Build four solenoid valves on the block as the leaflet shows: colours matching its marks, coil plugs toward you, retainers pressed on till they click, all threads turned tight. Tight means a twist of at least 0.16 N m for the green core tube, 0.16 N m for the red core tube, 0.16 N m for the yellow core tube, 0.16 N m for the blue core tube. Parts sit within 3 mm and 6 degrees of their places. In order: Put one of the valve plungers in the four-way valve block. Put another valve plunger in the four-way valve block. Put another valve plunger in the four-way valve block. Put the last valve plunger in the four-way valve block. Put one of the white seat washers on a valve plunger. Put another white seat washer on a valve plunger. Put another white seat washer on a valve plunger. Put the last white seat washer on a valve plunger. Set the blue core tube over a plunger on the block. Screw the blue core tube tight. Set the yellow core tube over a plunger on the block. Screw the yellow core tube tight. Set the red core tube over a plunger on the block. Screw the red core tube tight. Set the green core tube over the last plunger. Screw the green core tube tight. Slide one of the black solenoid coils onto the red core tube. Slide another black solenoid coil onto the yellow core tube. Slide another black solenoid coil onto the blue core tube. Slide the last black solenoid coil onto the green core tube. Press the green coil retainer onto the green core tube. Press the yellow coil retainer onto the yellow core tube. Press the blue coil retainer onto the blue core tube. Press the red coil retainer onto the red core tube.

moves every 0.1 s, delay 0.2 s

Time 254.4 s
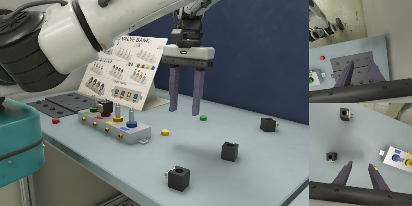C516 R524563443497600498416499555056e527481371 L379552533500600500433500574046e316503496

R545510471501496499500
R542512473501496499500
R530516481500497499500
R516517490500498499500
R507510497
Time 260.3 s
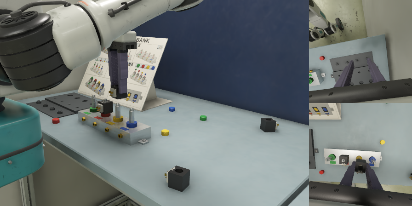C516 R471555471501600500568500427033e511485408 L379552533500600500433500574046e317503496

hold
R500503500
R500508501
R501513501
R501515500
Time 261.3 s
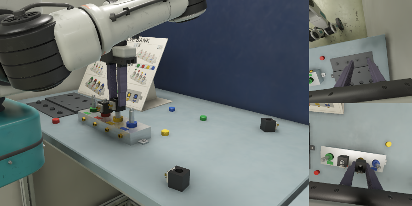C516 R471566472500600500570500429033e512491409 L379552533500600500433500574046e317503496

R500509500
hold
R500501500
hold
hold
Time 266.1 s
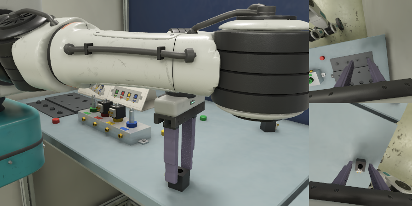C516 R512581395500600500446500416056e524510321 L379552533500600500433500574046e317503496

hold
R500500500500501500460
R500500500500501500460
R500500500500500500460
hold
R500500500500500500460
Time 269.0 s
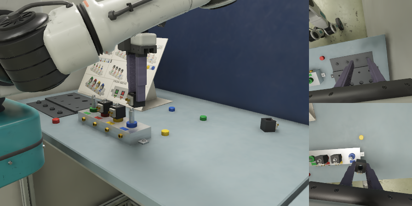C516 R484553455500600499561500421033e522484390 L379552533500600500433500574046e317503496

R497506509501493500500
R499502502
hold
hold
R501503500
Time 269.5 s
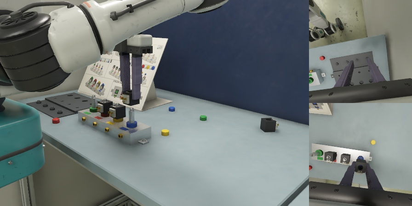C516 R482555460500600500570500429033e520485395 L379552533500600500433500574046e317503496

R500508500
R500512500
R500515500
R500516500e501505502
R500516500e501504501
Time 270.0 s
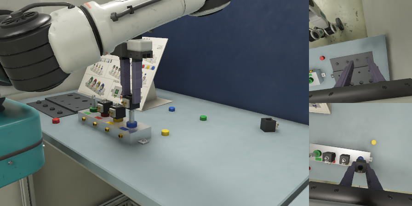C516 R482560460500600500570500429033e521488396 L379552533500600500433500574046e317503496

R500516499e501506502
R500515500e501506502
R500512500
R500509500
hold
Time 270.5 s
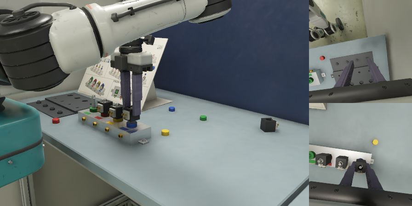C516 R482568460500600500570500429033e521491397 L379552533500600500433500574046e317503496

hold
R500500500
hold
R500500500500501500510
hold
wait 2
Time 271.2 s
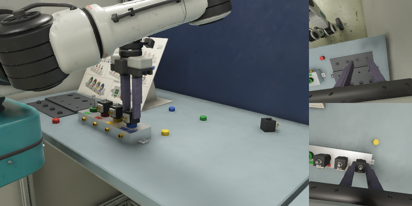C516 R482570460500600500570500428033e522491397 L379552533500600500433500574046e316503496

hold
hold
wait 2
R500485500
R500469500
R500462500
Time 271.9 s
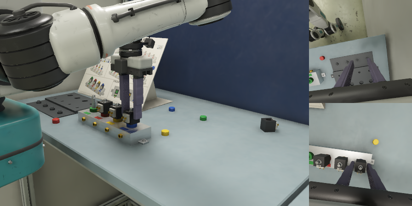C516 R482569460500600500570500428043e522490396 L379552533500600500433500574046e316503496

R500466500
R500479500
hold
hold
hold
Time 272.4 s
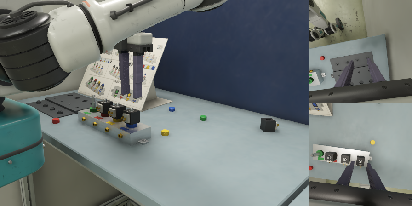C516 R482553460500600500570500428043e520485395 L379552533500600500433500574046e316503496

hold
B501500501
B506500511
B515500528
L499501501 B524501544
R499501502499499500500 B528502553
R499500502 B527501551
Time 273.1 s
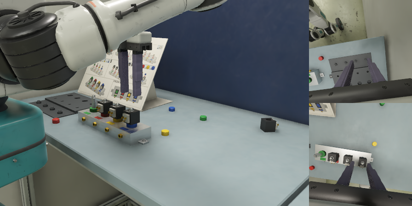C516 R480553467500600501574500432043e523485409 L374552534500600501429500570046e312503494

B521501540
B512500522
R501500498
L501499499
hold
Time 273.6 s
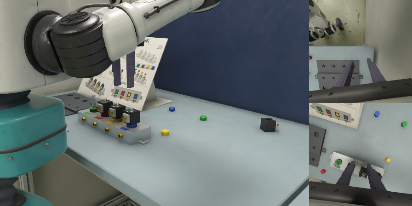C516 R474554488500600499583500444043e524485432 L359553539500600500419500559046e304503490

hold
hold
hold
R502500500500500500513
R512501499500503500500
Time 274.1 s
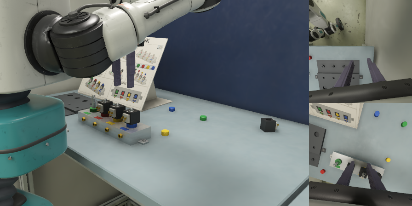C516 R474554487500600500583500444043e524485431 L359552539500600500420500560046e305503490

R526503498501506500500
R540504496501509499500
R549505495501511499500
R553506496501511499500
R554507496501511499500e516506474
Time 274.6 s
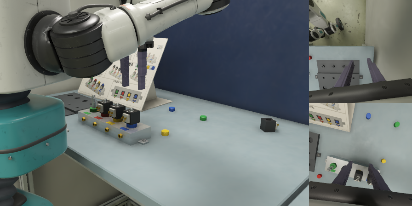C516 R487555486501600501576500436056e531488422 L359552539500600500420500560046e305503490

R554506495501512498500e513504475
R554505495501512498500e511506479
R553506495501512498500e510507480
R554506496501512498500
R554506496501512498500
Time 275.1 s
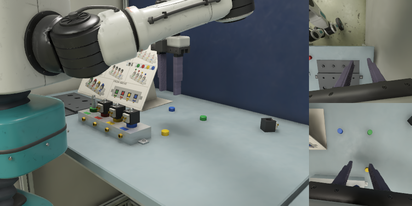C516 R517558484503600502561500420056e539491410 L359552539500600500420500560046e305503490

R554507495501512498500
R554507495501511498500
R554506495501511498500
R553506495500512498500
R553506495500512497500e500503504
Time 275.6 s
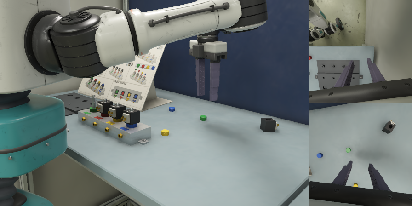C516 R546562481506600503542500409056e542496404 L359552539500600500420500560046e305503490

R553507496501512497500e499502506
R554508496501512497500
R554509496501512498500
R550511496500511498500
R537512497500508497500
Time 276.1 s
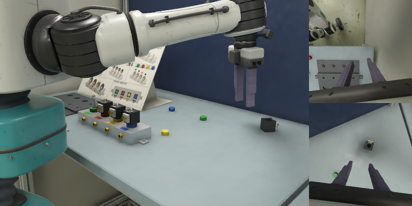C516 R576566479509600502520500402056e541499409 L359552539500600500420500560046e305503490

R523512499500506498500
R511507501
R503503501501501499500
R500500501
R500500500500500499500
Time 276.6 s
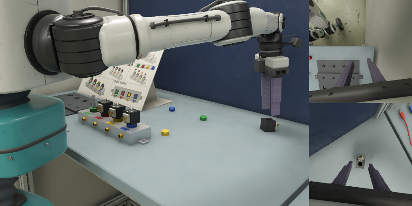C516 R590571477511599501508500400056e538503416 L359552539500600500420500560046e305503490

hold
R498504500500499500500
R497508499500498500500
R498517499
R500524500
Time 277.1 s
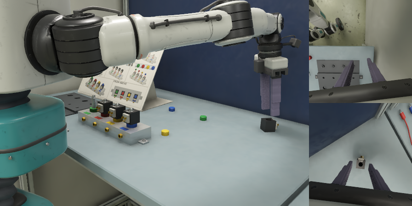C516 R590572477512599501509500400056e539503414 L359552539500600500420500560046e305503490

R500522500
R500514500
R500506500
hold
hold
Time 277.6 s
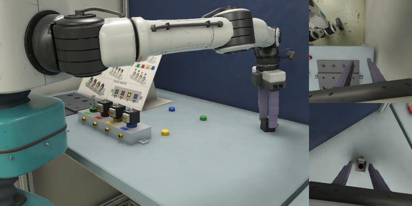C516 R589582477512599501510500400056e539507415 L359552539500600500420500560046e305503490

R500500500500500500460
R500500500500500500460
R500500500500500500460
R500500500500500500460
R500500500500500500466
hold
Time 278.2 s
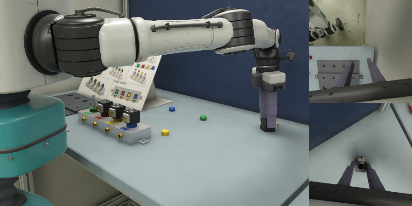C516 R589582477512599501510500400033e539507415 L359552539500600500420500560046e305503490

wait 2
R500485500
R498472500500501500500
R486471501500508500500
R471478503500516500500
R458484505500522500500
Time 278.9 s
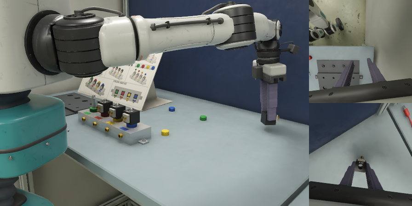C516 R587573477512599501504500400033e540503413 L359552539500600500420500560046e305503490

R451487506500525500500e500485494
R447489507500527501500e498486499
R445491507500527501500e497489503
R445492507500527501500e496491506
R445491506500527501500e495492509
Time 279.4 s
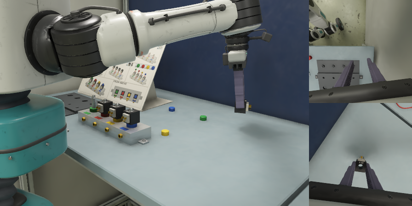C516 R561566481512599496459501409033e540496410 L359552539500600500420500560046e305503490

R446491507500527501500e493491512
R446492507500527501500e491489515
R445492507500527501500
R445492507500527501500
R446492507500527501500
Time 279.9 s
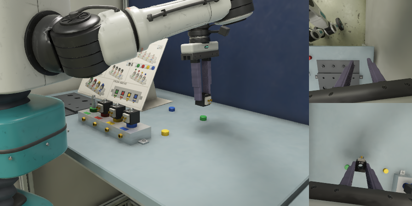C516 R531562484508599491420501440033e536490416 L359552539500600500420500560046e305503490

R446492508500526500500
R445492508500526500500
R445493507500527501500
R446493508500527501500e482489519
R446493508500527500500e479487519
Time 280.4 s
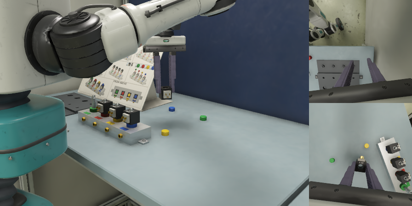C516 R501558488502599488401500486033e528486426 L359552539500600500420500560046e305503490

R445493508500527500500
R445493507500527500500
R446493508501527501500
R446494508501527501500
R446496508500527500500
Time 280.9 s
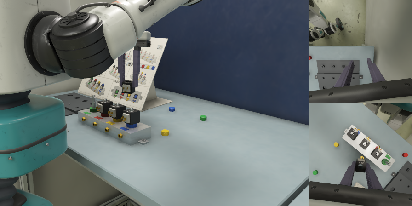C516 R471554491496599489407500536033e515480437 L359552539500600500420500560046e305503490

R448498508500525500500
R460503506500520501500
R475507504500514501500
R490505502500508501500
R497502500
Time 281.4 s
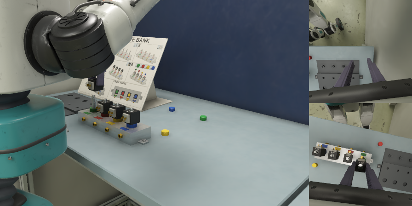C516 R448555495492599491428500570033e502478445 L359552539500600500420500560046e305503490

R500500500
hold
hold
R501504501
R502508502
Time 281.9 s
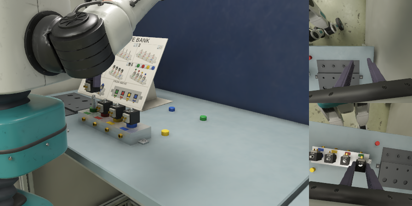C516 R447555495491599491430500571033e502478445 L359552539500600500420500560046e305503490

R501512502e498501502
R500515501e498502502
R500516499e500505503
R501516499e501507503
R501516500e501507503
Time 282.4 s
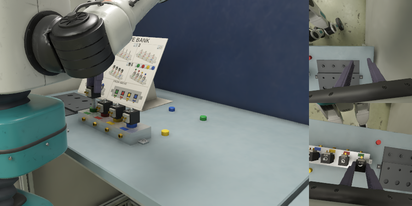C516 R447562495491599491430500571033e502480446 L359552539500600500420500560046e305503490

R500516501e500506503
R500513501501500499500e500505503
R501509500
R501504500
hold
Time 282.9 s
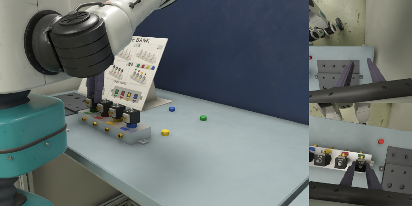C516 R448570495492599492430500571033e502483448 L359552539500600500420500560046e305503490

hold
R500501501500500500510
hold
hold
hold
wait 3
